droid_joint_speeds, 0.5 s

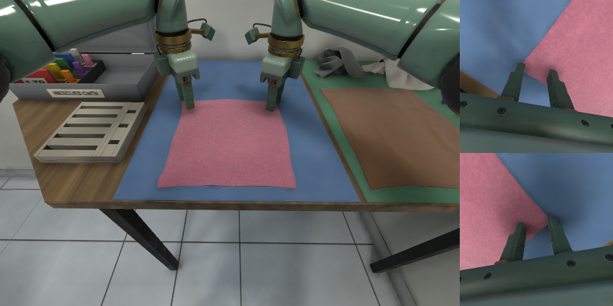R joints 129 13 -95 55 -119 115 -55, 727 -112 16, 0 -1 -100, 86 -51 1, 34. L joints 131 13 -98 56 -115 113 -54, 726 109 24, 1 0 -100, -86 -50 0, 35. Torso joints 36. Base. Head 0 49. Camera 308 0 294, 66 0 -75, 0 -100 0

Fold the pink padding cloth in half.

[-0.01, 0.00, 0.00, 0.00, 0.00, -0.01, 0.01, 0.69, -0.03, 0.00, 0.00, 0.01, 0.00, -0.03, 0.02, 0.68, 0.000, 0.000, 0.000, 0.000, 0.00, 0.00]
